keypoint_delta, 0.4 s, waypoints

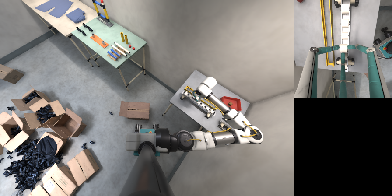R 482 893 348, 19 98 2, -93 18 -32, 26, tips 0 -20 199, 19 12 199, -13 8 198. Base. Camera 1020, -1 93 36, 100 1 0

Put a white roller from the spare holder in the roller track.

R495516504484502496513496506t500504499i494495498m503499499 B500500500
